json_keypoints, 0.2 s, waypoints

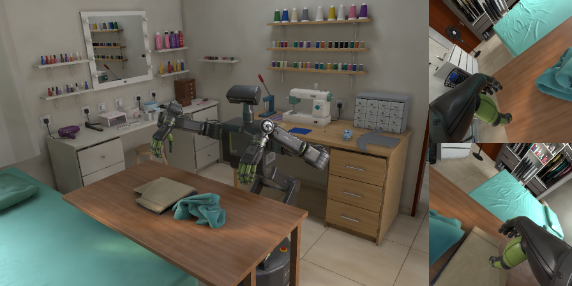R 524 -156 1050, -1 0 -100, 100 0 -1, 62, tips 15 10 125, 21 86 126, 4 89 125, -12 87 122, -27 89 109. L 487 304 1021, 0 0 -100, -100 0 0, 62, tips 15 -10 125, 21 -86 126, 4 -89 125, -12 -87 122, -27 -89 109. Base. Camera 1560 1026 1644, -72 -60 -34, -63 78 -5
{"right": {"points": [524.8, -156.0, 1169.6, 482.8, -156.2, 1049.8, 565.3, -156.2, 1049.3], "thumb": [15.2, 10.3, 125.0], "index": [21.0, 86.0, 125.7], "middle": [4.0, 89.4, 125.4], "ring": [-12.5, 87.3, 121.7], "little": [-27.5, 88.6, 109.4]}, "left": {"points": [487.6, 304.6, 1141.0, 446.3, 304.4, 1021.1, 528.5, 304.4, 1021.0], "thumb": [15.4, -10.4, 125.0], "index": [21.0, -85.8, 125.7], "middle": [4.1, -89.3, 125.4], "ring": [-12.4, -87.2, 121.6], "little": [-27.4, -88.6, 109.4]}, "base": [0.0, 0.0, 0.000]}

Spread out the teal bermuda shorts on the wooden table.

{"right": {"points": [544.2, -127.2, 1152.5, 513.8, -127.3, 1032.5, 574.2, -127.3, 1032.4], "thumb": [16.2, 32.3, 122.0], "index": [21.0, 74.0, 124.7], "middle": [4.0, 81.4, 124.4], "ring": [-12.5, 84.8, 121.8], "little": [-27.4, 87.3, 109.1]}, "left": {"points": [496.4, 300.4, 1134.6, 466.1, 300.2, 1014.7, 526.6, 300.2, 1014.6], "thumb": [16.4, -32.4, 122.0], "index": [21.0, -74.8, 124.7], "middle": [4.1, -81.3, 124.4], "ring": [-12.4, -85.3, 121.7], "little": [-27.4, -87.3, 109.1]}}
